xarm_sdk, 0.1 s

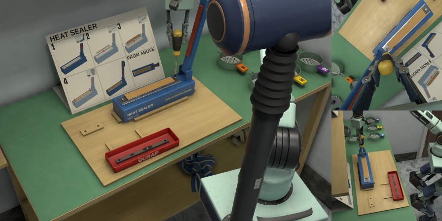R 626 48 1022, 0 0 -100, 26 96 -1, 31. Camera -561 508 1806, 70 -25 -66, -32 -95 2
arm.set_servo_cartesian([625.7, 47.6, 1021.6, -179.7, -0.2, 164.7])
arm.set_gripper_position(190)

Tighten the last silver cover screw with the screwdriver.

arm.set_servo_cartesian([625.7, 47.7, 1016.6, -179.8, -0.2, 164.6])
arm.set_gripper_position(0)
